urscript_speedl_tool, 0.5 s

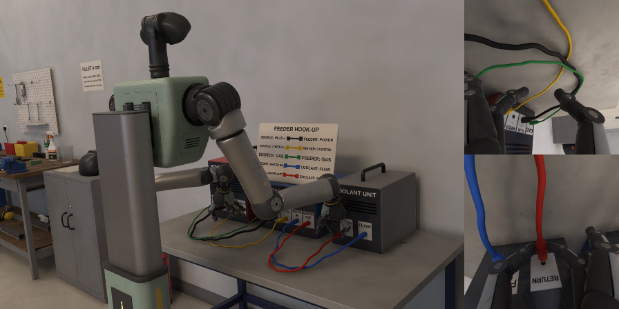R 372 603 1668, 20 93 31, -72 -7 69, 13, tips 0 -16 144, 23 78 145, 0 14 146, -23 77 146. L -83 574 1886, -11 91 40, -98 -2 -22, 42, tips 0 31 145, 23 -100 131, 0 -29 146, -23 -103 129. Base. Camera 680, -1 16 99, 100 7 0

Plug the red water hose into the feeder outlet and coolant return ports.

speedl(in_tool([-0.024, 0.000, 0.006, 0.00, -0.02, 0.02]), a=5) # right
rq_move(254) # right
set_thumb([0.000, 0.000, 0.000]) # right
set_index([0.000, 0.000, 0.000]) # right
set_middle([0.000, 0.000, 0.000]) # right
set_ring([0.000, 0.000, 0.000]) # right
speedl(in_tool([0.000, 0.000, 0.000, 0.00, 0.00, 0.00]), a=5) # left
rq_move(170) # left
set_thumb([0.000, 0.000, 0.000]) # left
set_index([0.000, 0.000, 0.000]) # left
set_middle([0.000, 0.000, 0.000]) # left
set_ring([0.000, 0.000, 0.000]) # left
set_base([0.000, 0.000, 0.000])
